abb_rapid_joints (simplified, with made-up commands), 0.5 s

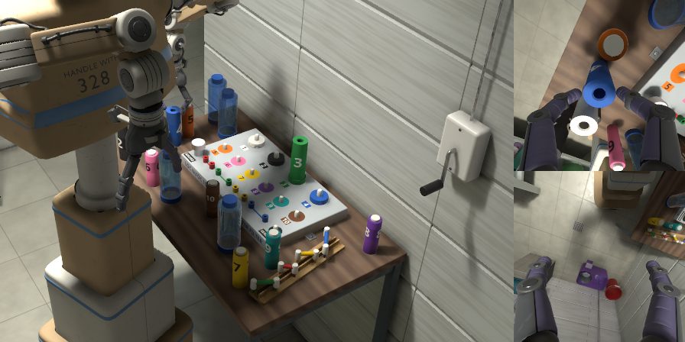R joints 124 21 -103 102 -84 31 79, 367 -180 546, 0 0 -100, 0 100 0, 126, tips 0 -74 146, 0 74 147. L joints -25 63 -120 77 53 -17 -75, -215 500 134, 0 0 -100, 96 27 0, 47, tips 0 32 146, 0 -32 146. Torso joints 739. Base. Camera 1145 -931 1410, -46 64 -61, 79 61 4
T_ROB_R: MoveAbsJ [124.4,21.4,-103.0,101.9,-83.7,31.2,78.6], v10, fine, tool0;
T_ROB_R: g_MoveTo 126.1;
T_ROB_R: Set_thumb [0.0,-74.4,146.1];
T_ROB_R: Set_index [0.0,73.6,146.7];
T_ROB_L: MoveAbsJ [-24.9,63.2,-119.8,77.1,53.4,-16.8,-75.1], v10, fine, tool0;
T_ROB_L: g_MoveTo 47.2;
T_ROB_L: Set_thumb [0.0,31.5,146.2];
T_ROB_L: Set_index [0.0,-32.3,146.5];
Set_torso [739.0];
Set_base [0.0,0.0,0.0];

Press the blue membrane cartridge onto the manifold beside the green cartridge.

T_ROB_R: MoveAbsJ [124.4,21.3,-103.0,101.9,-83.7,31.2,78.6], v10, fine, tool0;
T_ROB_L: MoveAbsJ [-24.7,60.3,-118.5,72.3,50.6,-16.2,-72.4], v40, fine, tool0;
T_ROB_L: g_MoveTo 22.4;
T_ROB_L: Set_thumb [0.0,1.7,135.7];
T_ROB_L: Set_index [0.0,8.8,130.1];
